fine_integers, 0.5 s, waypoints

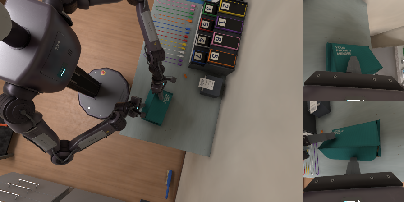R 465 -30 124, 36 32 -88, 5 -95 -32, 0. L 553 47 131, 35 -54 -76, -12 -84 54, 0. Base. Camera 554 -109 1246, -4 10 -99, 94 34 -1
46542,-2987,12401,-27625,130,-5264,0,55289,4693,13131,25082,-184,5079,0,0,0,0

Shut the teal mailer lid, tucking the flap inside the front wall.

48324,-3021,10121,-27771,208,-4026,0,54891,4711,12370,25091,-181,5067,0,8,1,-1
